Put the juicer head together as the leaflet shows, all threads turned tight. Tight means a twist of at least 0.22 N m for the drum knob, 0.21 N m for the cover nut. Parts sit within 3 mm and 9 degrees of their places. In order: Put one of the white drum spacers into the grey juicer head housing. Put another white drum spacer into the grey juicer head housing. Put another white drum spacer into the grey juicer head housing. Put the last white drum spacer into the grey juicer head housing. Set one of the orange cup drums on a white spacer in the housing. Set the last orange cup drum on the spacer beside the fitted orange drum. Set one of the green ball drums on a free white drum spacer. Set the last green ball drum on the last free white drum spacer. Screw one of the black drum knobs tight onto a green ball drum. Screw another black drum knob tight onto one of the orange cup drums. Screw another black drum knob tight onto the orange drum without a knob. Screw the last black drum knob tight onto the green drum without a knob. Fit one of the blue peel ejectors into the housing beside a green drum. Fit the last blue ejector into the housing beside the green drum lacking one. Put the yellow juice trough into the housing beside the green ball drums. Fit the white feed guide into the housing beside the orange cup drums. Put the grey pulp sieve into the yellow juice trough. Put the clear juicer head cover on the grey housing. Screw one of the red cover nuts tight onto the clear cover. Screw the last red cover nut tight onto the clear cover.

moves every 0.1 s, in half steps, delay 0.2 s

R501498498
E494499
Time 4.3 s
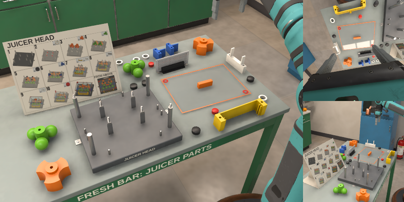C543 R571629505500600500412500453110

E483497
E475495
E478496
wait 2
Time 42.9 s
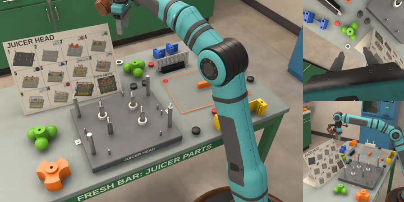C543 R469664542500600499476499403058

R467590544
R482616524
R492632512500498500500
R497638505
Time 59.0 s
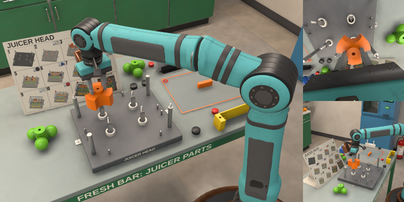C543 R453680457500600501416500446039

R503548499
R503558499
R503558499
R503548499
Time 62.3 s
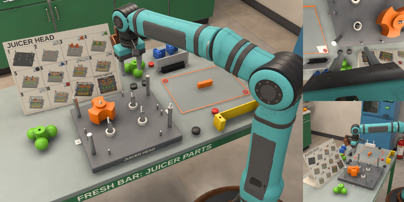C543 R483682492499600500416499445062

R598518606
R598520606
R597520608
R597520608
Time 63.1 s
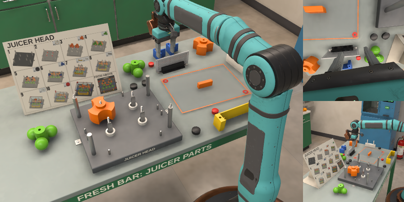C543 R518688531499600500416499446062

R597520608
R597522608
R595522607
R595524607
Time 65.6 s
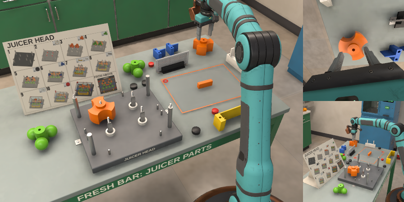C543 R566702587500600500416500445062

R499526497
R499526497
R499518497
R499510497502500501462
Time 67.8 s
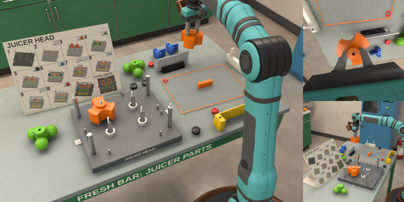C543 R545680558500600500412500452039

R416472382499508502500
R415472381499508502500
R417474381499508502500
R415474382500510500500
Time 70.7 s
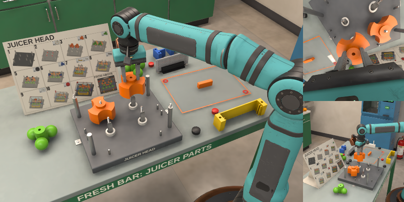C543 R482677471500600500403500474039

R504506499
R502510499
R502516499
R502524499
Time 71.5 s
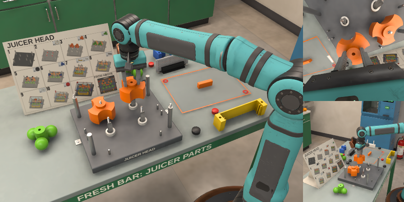C543 R482685471500600500404500474039

R502548499
R502534499
R502520499
R502510499
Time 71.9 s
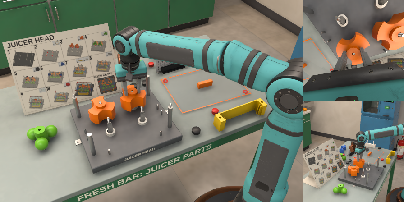C543 R482695471500600500404500474039

hold
hold
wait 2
R502498501500500500513
hold
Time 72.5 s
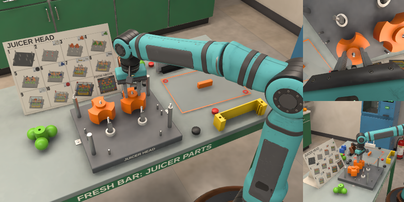C543 R482697471500600500404500474039

hold
R502498499
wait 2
R502496499
R502492499
R501480502
R500462506
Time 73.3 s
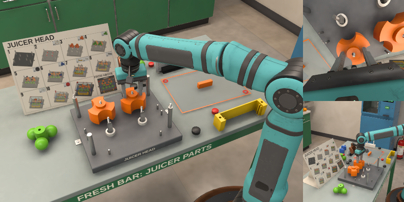C543 R482698471500600500404500474052

R501446521499500502510
R501432542
R502436569
R501448594
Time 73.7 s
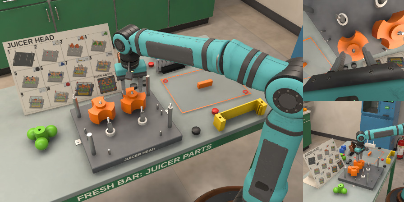C543 R482692473500600500404500474058

R499470610
R498492620
R500514620
R501532618502500499500
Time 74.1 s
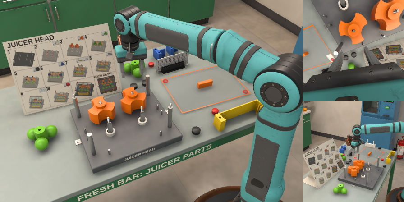C543 R482683488499600499404499474062

R499544616
R500552614
R500556614
R499556610
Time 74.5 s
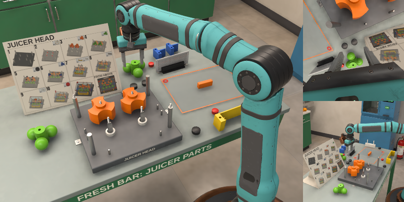C543 R481687510500600500404500474062

R498548597
R499540579
R502526554
R502514532
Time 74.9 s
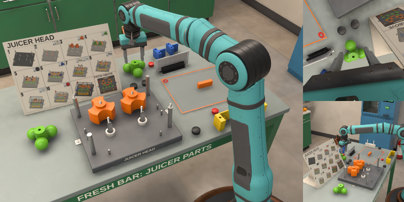C543 R481698530500600500404500474062

R502504515
hold
hold
hold
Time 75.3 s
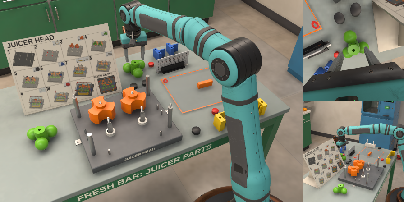C543 R481702538500600500404500474062

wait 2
R501508498
R501518498
R501526498
R501526498
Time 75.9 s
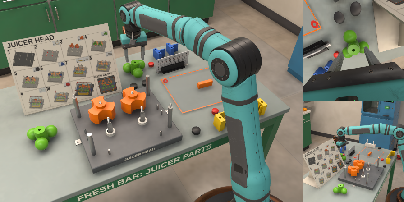C543 R481703538500600500404500474062

R502518499
R502512499500500500462
hold
hold
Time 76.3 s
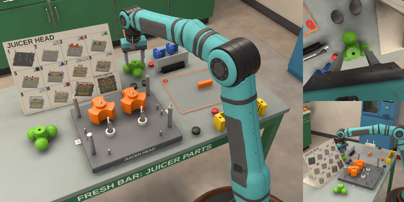C543 R480707538500600500404500474059

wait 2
R501494498
R501486496
R503464488500496500500
R503440480500492500500
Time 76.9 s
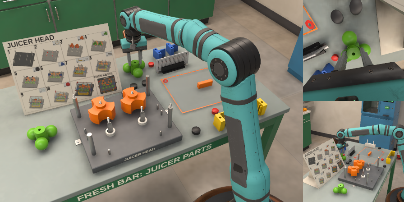C543 R480708538500600500404500474039

R507408467500488500500
R506384458500486500500
R509366452500484500500
R510364446500482500500
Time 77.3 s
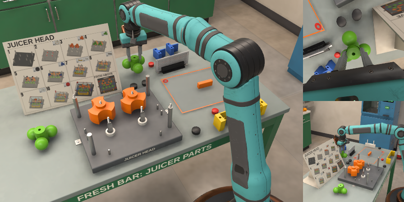C543 R481696534500600500405500468039

R510374438500478500500
R510390427500474500500
R514420410500468500500
R516450392499462502500
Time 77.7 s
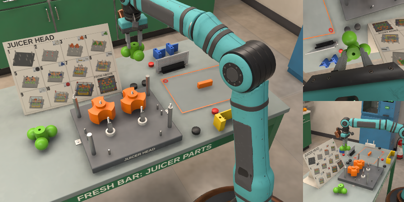C543 R482673524500600500410501457039

R519480373499456502500
R521500363500452500500
R521510355500448500500
R521514354500448500500
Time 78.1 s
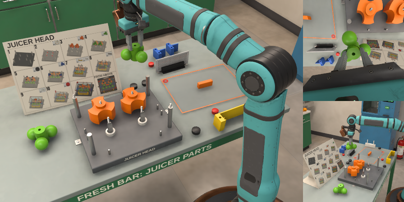C543 R485665504500600500423500436039

R522518354497448500500
R522524357497450500500
R521530361498450501500
R520534370500454500500
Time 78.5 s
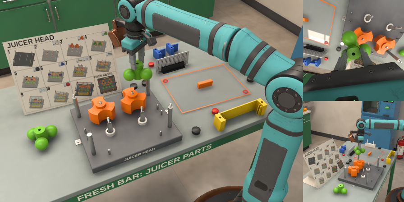C543 R488669478500600501448501415039

R515532392500462500500
R512528417498470501500
R508518450498482501500
R505508472498490500500
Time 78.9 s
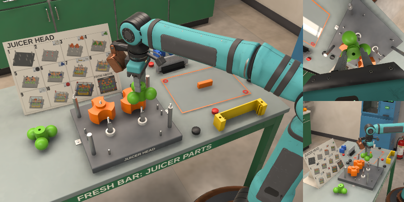C543 R492675455500600501474501404039

hold
hold
R502496498
hold
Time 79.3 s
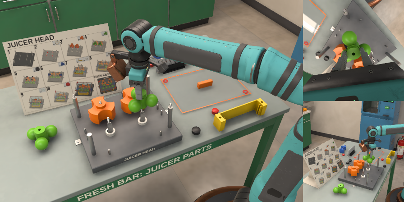C543 R492677450500600500480500402039

hold
R502500498
R504502497
R504506497
R504510499
R502518500
R502526500
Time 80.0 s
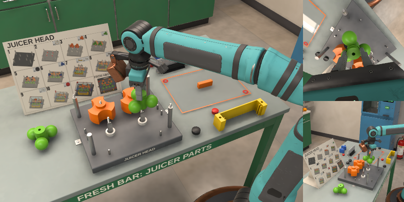C543 R492678450500600500480500402039

R502538498
R502548498
R502558500
R502560500502500502500
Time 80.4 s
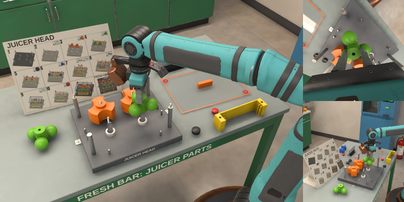C543 R492683450500600500480500402039

R502550500
R502534498
R502518500
R502510500
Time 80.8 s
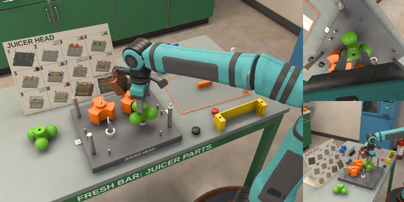C543 R492694450500600501480501402039

hold
hold
R502500498500500500513
hold
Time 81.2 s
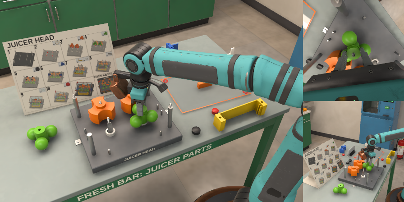C543 R492697450500600501480501402039

hold
hold
hold
hold
R502496500
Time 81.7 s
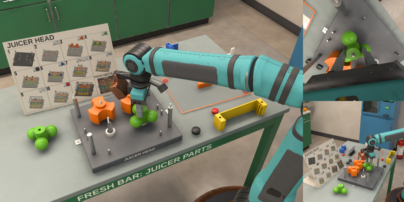C543 R492698450500600501480501402052

R502492500
R502486500498500500500
R495472497
R487456495500500500510
R465442491
R440440488500500500500
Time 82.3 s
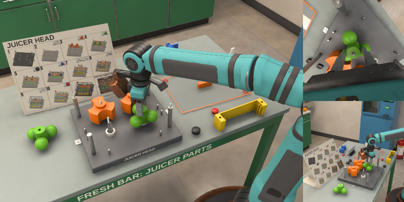C543 R492695450500600500480500402052

R411452484
R388468480
R372478475
R368482474
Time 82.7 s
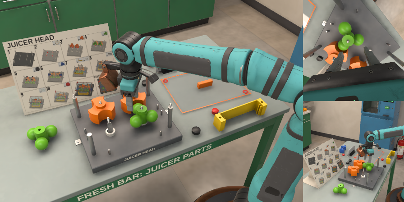C543 R482686448500600500480500402062

R366484473
R366486475
R366488475
R368494476
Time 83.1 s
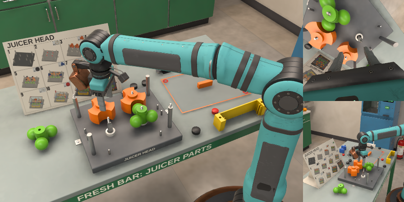C543 R458682444500600500480500402062

R372506475
R377522476
R383542477
R387560478
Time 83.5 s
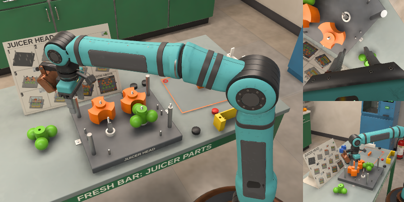C543 R433681440500600500480500402062

R394570479
R400570480
R417558483
R438546486
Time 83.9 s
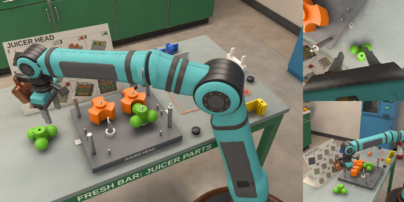C543 R412692436501600500480500402062

R462526492
R481514496
hold
hold
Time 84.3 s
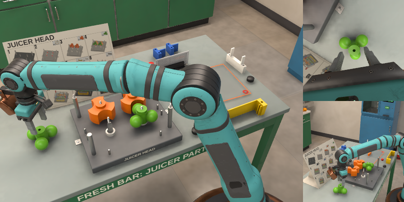C543 R399701433500600500480500402062

hold
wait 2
R504508499
R508518498
R508524498
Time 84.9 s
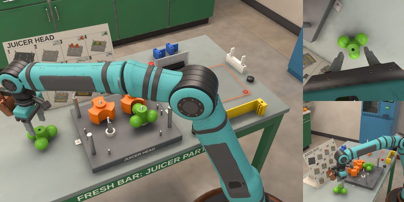C543 R398702433500600500480500402062

R506522499
R502516500
R502510500502500500462
R502504500
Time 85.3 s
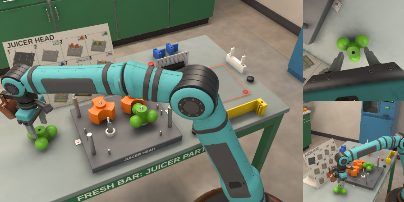C543 R399706433500600500480500402062

hold
hold
hold
R504494499
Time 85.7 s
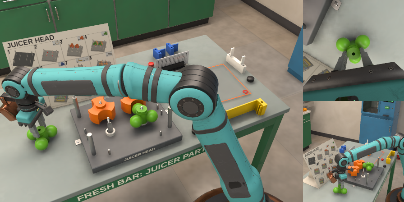C543 R398708433500600500480501402039

R506488499500502500500
R518470500500506500500
R533450501500512500500
R560428501500520500500
R581414501500528500500
R601408503501536502500
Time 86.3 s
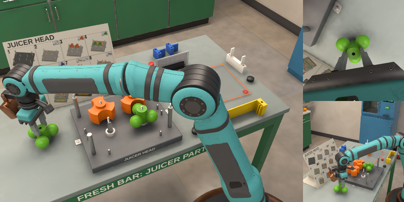C543 R401704433501600500476501403039

R611406505501540502500
R616410505500542500500
R618416506500542500500
R622430505499544498500
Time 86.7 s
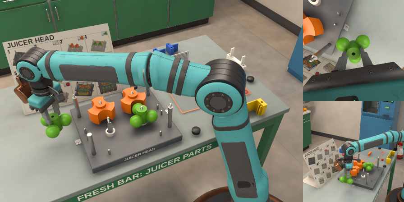C543 R417689434500600500457500410039

R626446506500546500500
R629470507500548500500
R626492506500546500500
R610506504500540500500
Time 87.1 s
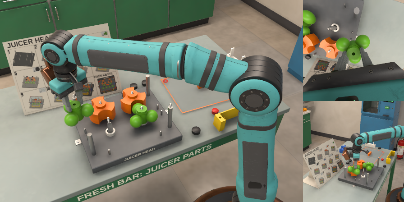C543 R439676435500600500434500425039

R587510502501530498500
R554506500501520498500
R531502501
R513500501500504500500
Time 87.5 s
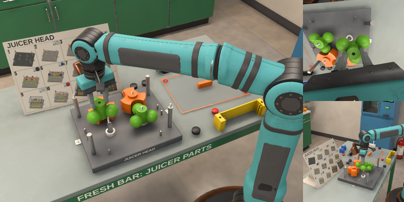C543 R459677436499600500417500445039

hold
hold
hold
hold
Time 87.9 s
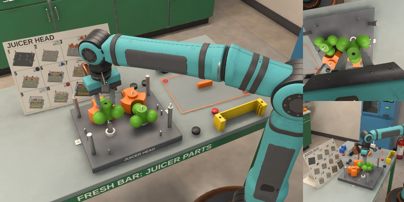C543 R463678436500600500414500449039

R503498499
R504500498
R504506498498500499500
R503510499
R503518499
R503524499
